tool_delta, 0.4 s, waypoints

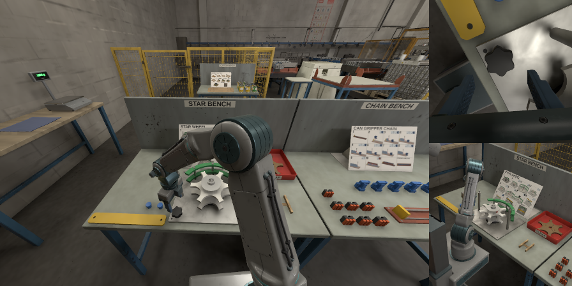R -182 587 392, 0 100 0, 34 0 94, 68. Base. Camera 688, 0 56 83, 100 0 0

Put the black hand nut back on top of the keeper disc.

R499499580500501492500 B500500500
